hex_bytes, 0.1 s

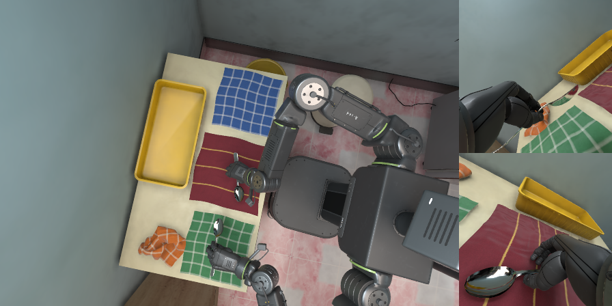R 21 975 -19, -3 98 -19, -84 8 54, 27, tips 12 19 105, 18 59 105, 3 59 105, -10 59 102, -23 61 92. L -52 874 -241, -43 88 19, 85 47 -23, 0, tips 13 -35 104, 18 -44 105, 3 -43 105, -10 -38 102, -23 -40 92. Base. Camera 995, 0 100 8, 100 0 0

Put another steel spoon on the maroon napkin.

8057F57FE7E680C848AD9800800800800800800800800800800800800800800800800800800800800800FFF800800800800800800800800800800800800800800800800800800
